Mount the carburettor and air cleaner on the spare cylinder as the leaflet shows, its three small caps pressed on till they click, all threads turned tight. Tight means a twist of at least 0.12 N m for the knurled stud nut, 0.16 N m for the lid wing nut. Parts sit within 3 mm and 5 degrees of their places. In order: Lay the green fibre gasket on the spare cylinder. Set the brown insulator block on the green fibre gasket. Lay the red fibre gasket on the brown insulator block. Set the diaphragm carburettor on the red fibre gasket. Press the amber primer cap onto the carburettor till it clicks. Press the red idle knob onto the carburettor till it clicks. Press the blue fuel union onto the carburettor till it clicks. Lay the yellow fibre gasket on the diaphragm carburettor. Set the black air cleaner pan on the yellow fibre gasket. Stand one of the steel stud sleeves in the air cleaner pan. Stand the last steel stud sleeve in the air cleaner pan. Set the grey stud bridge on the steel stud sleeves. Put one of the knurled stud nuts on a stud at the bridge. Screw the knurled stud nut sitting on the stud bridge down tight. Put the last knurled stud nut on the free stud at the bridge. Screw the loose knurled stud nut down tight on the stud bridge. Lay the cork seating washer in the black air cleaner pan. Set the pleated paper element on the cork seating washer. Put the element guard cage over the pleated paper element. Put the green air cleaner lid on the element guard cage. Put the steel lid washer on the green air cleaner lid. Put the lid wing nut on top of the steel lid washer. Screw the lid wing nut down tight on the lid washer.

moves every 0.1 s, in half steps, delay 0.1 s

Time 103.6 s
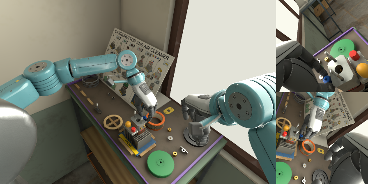C540 R535591318500600500484500599029t516517607i516577608m506544574e559580235 L510626358501600496425504566010t516471624i515437626m507455564e425588364

Lm500501507
L498496502500498500500t499499500
L491478507502492500500m499499504e485478508
L480456517502486500500m499500502
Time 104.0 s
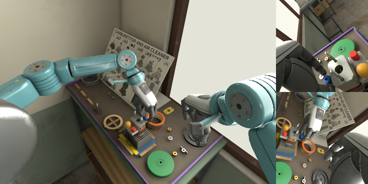C540 R535591318500600500485500599029t516517607i516577608m506544574e559580235 L510625359501600496424504565012t515472624i515434626m507456571e425588365

L461442537502482502500m500500502
L446438553500482502500m500500502
L435438565500484502500m500500502
L432438568502486502500e442464515
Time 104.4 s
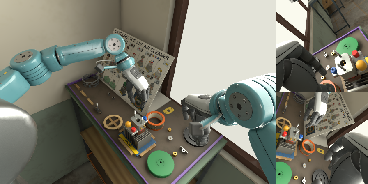C540 R535591318500600500484500599029t516517607i516577608m506544574e559580235 L500613368501600497416502554012t515472624i515434626m506456573e416581368

L430440568502484502500
L430440568502484502500
L431444566500484502500
L437448563502484502500
